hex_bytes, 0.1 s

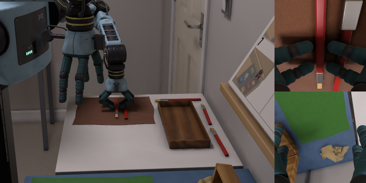R -119 355 912, 0 100 0, 27 0 96, 112, tips 19 -66 131, 19 66 131, -19 66 131, -19 -66 131. L -72 681 1513, 1 100 -1, 100 -1 5, 18, tips 19 17 108, 19 -17 108, -19 -17 108, -19 17 109. Base. Camera 678, 0 37 93, 100 -1 0

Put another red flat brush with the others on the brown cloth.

800800800800800800000800800800800800800800800800800800800800800800800800800CCD80080080080080E80C800800800800800800800800800
